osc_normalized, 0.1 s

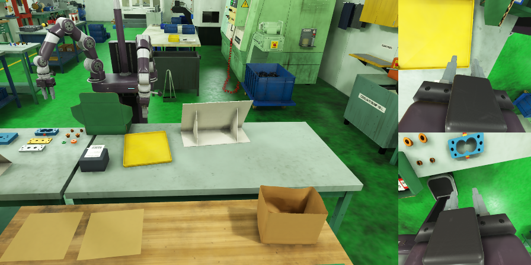R 322 -422 1061, 6 0 -100, -1 -100 0, 36. L 507 201 1018, -9 -6 -99, -100 1 9, 36. Base. Camera 1953 406 1695, -87 7 -49, 8 100 2

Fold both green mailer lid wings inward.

[0.001, 0.004, 0.001, 0.000, 0.000, 0.000, 0.22, 0.001, 0.004, -0.002, 0.000, 0.000, 0.000, 0.23, -0.052, -0.108, -0.001]
